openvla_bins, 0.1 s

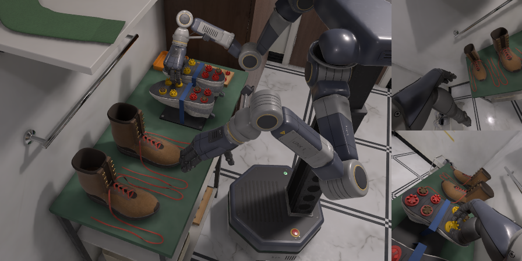R -71 -213 1448, -1 65 76, -34 71 -61, 16, tips 15 29 125, 24 60 125, 6 62 125, -10 43 56, -22 42 51. L 32 78 902, -1 65 76, 100 3 -1, 96, tips 15 12 123, 21 -106 124, 4 -106 125, -13 -107 122, -28 -104 102. Base. Camera 1144, 1 -65 -76

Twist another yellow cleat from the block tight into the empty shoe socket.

128 130 129 128 129 129 3 128 128 128 128 128 128 128 128 128 128 128 128 128 128 128 128 128 128 128 128 128 255 128 128 128 128 128 128 128 128 128 128 128 128 128 128 128 128 128 128
